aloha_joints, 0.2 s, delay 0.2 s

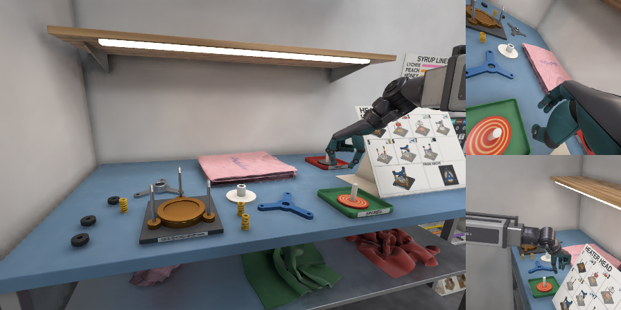R joints 12 84 39 32 -63 -63, 630 -20 101, 1 -1 -100, 75 66 0, 32, tips 15 24 122, 24 70 123, 6 71 123, -8 31 78, -18 32 70. Torso joints 715. Base. Camera 72 425 291, 95 -18 -26, -18 -98 2
[0.204, 1.467, 0.039, 0.565, -1.105, -1.101, 0.34, 0.015, 0.024, 0.122, 0.024, 0.070, 0.123, 0.006, 0.071, 0.123, -0.008, 0.031, 0.078, -0.018, 0.032, 0.070, 0.715, 0.000, 0.000, 0.000]

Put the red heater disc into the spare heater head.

[0.255, 1.448, 0.031, 0.652, -1.397, -1.544, 0.34, 0.015, 0.024, 0.122, 0.024, 0.070, 0.123, 0.006, 0.070, 0.123, -0.008, 0.031, 0.078, -0.018, 0.032, 0.071, 0.715, 0.000, 0.000, 0.000]
